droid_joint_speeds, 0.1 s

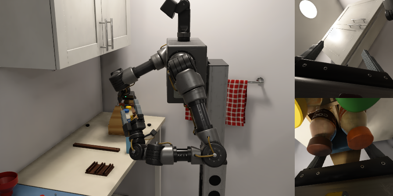R joints 63 -9 89 97 63 -19 -68, 401 -589 128, -7 -44 -90, 99 -16 0, 100. L joints -25 22 9 120 -31 64 111, 304 239 378, 26 -59 77, 56 -55 -62, 110. Torso joints 936. Base. Camera 152 1622 824, 5 -96 -28, -100 -5 -1

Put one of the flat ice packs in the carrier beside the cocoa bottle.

[-0.05, 0.04, 0.03, -0.14, -0.06, 0.01, 0.12, 0.18, 0.04, -0.01, -0.04, 0.01, -0.01, -0.07, -0.02, 0.00, -0.001, 0.000, 0.000, 0.00]
